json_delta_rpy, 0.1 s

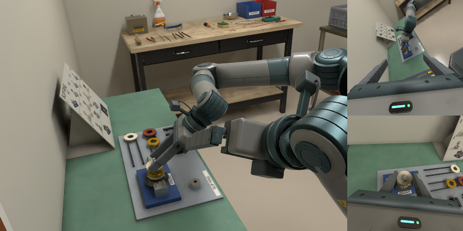R 659 -334 107, 65 -29 -70, -40 -92 0, 55. L 615 23 348, 2 -83 -56, -88 25 -40, 128. Base. Camera 863 438 685, -30 -83 -47, -92 38 -8

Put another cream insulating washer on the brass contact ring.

{"right": {"position": {"x": 0.0, "y": 0.0, "z": -2.3}, "grip": 0.35}}
